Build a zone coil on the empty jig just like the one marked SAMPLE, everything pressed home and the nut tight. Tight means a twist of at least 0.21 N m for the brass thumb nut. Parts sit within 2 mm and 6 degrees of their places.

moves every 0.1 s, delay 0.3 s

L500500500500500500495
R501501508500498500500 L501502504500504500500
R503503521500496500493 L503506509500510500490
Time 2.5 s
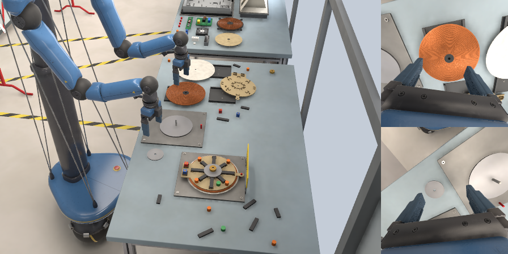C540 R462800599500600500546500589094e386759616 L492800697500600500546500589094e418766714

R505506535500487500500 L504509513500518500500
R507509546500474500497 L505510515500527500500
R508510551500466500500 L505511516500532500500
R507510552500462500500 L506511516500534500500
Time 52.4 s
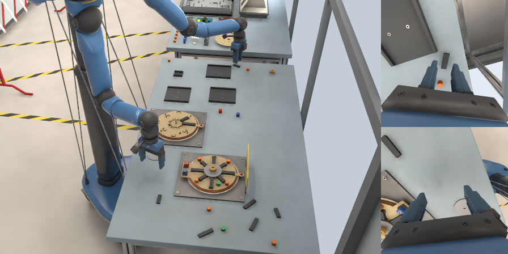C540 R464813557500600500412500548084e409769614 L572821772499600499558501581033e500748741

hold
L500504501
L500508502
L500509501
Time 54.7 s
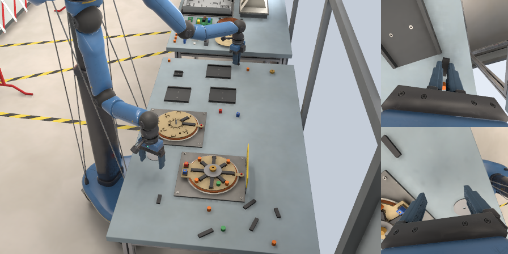C540 R464813557500600500412500548084e409769614 L565820763500600501558499581014e490757734

L465499452500503500500
L465499452500504500500
L464499452499504501500
L464498452499503501500
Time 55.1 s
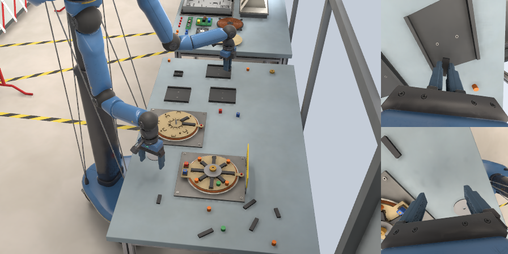C540 R464813557500600500412500548084e409769614 L550818741501600501562499579014e472765724

L464498452499504500500
L465499452499504500500
L465499452499503501500
L465498452500504501500
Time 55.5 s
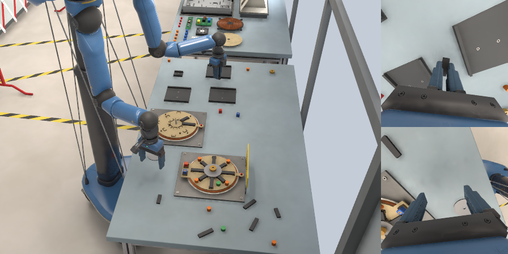C540 R464813557500600500412500548084e409769614 L537818723500600501566499576014e455769718

L465498452500504500500
L465498452499503500500
L464498452499504501500
L464498452499504501500
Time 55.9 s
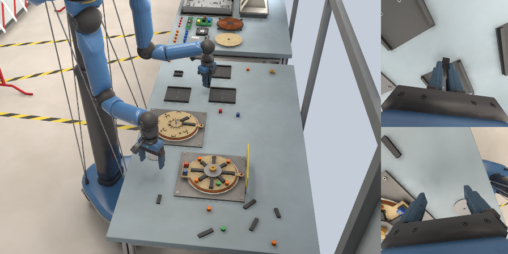C540 R464813557500600500412500548084e409769614 L520817699501600501570499571014e443769719

L465499453499504501500
L465499453499504501500
L465498452499503501500
L465498451499503500500
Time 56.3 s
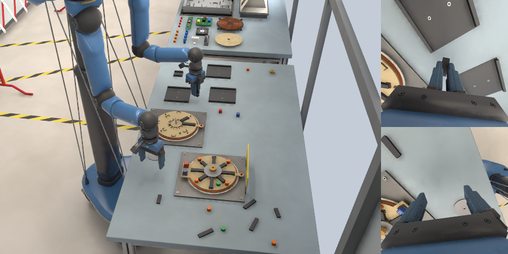C540 R464813557500600500412500548084e409769614 L507816681501600501574499568014e440769723

L464498452499503500500
L465498453499502501500
L467499456
L476504467
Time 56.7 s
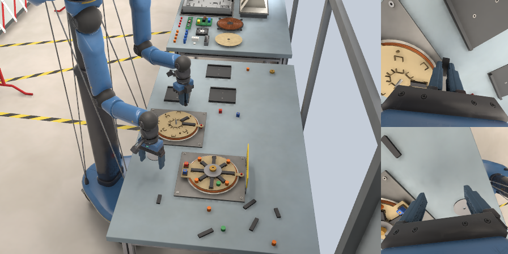C540 R464813557500600500412500548084e409769614 L492815660501600501577499564014e444769722

L485509480
L493508491
L498502497
hold
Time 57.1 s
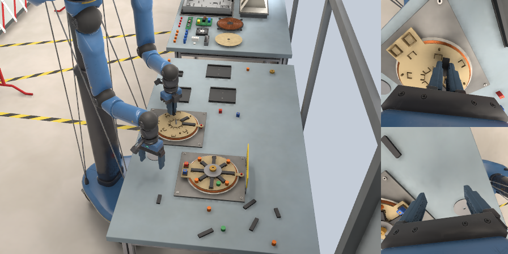C540 R464813557500600500412500548084e409769614 L480816644500600501578499563014e448769716

hold
L500502499500501500500
L499505499
L499505500500501500500
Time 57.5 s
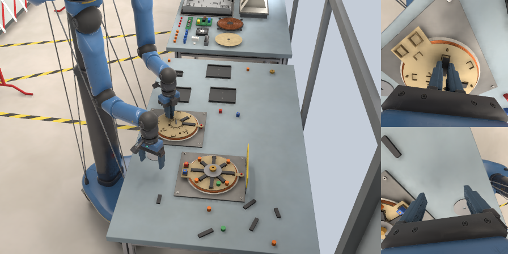C540 R464813557500600500412500548084e409769614 L479817642500600500578500563014e448769715

L500505501
L500504500
L500503500
hold
